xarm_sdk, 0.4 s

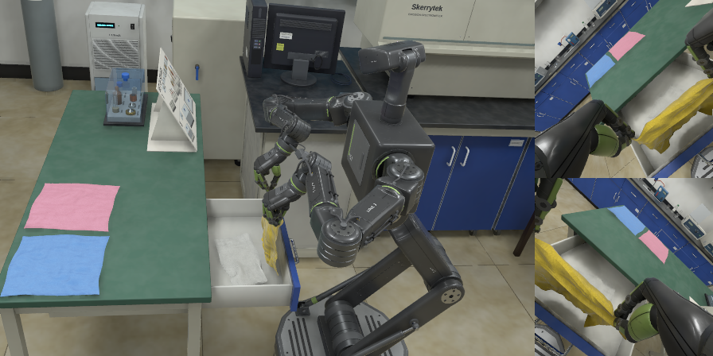R 346 -92 911, -10 0 -99, 99 10 -10, 0, tips 16 33 124, 23 45 124, 7 46 125, -10 43 56, -22 42 51. L 350 122 945, -8 1 -100, -99 13 8, 0, tips 14 -42 124, 26 -46 124, 7 -47 126, -10 -43 56, -22 -42 51. Base. Camera 626 1366 1918, -16 -82 -55, -99 13 9
right.set_servo_cartesian([345.6, -91.8, 911.4, -174.0, -0.4, 96.0])
right.set_gripper_position(0)
right.move_thumb(16.0, 32.9, 123.9)
right.move_index(23.0, 45.0, 123.9)
right.move_middle(7.5, 46.2, 124.9)
right.move_ring(-9.9, 43.1, 55.7)
right.move_little(-21.7, 41.6, 51.0)
left.set_servo_cartesian([350.1, 122.4, 944.5, 175.5, 0.0, -97.2])
left.set_gripper_position(0)
left.move_thumb(13.7, -41.5, 124.1)
left.move_index(25.8, -46.3, 124.4)
left.move_middle(6.6, -47.0, 125.5)
left.move_ring(-10.0, -43.2, 55.9)
left.move_little(-21.9, -41.7, 50.7)
base.move(0.0, 0.0, 0.0)

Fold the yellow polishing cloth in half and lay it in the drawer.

right.set_servo_cartesian([351.5, -91.4, 895.3, -174.6, -0.4, 96.0])
right.move_thumb(17.6, 54.3, 115.7)
right.move_index(19.6, 37.0, 119.9)
right.move_middle(4.4, 36.8, 119.2)
right.move_ring(-10.0, 43.4, 55.5)
right.move_little(-21.2, 41.1, 51.4)
left.set_servo_cartesian([356.3, 120.7, 936.6, 175.9, -0.5, -97.3])
left.move_thumb(18.5, -70.0, 110.0)
left.move_index(18.3, -33.4, 117.9)
left.move_middle(3.9, -33.0, 116.8)
left.move_ring(-9.9, -42.7, 55.9)
left.move_little(-21.6, -41.6, 50.7)
base.move(0.1, 0.0, 0.0)
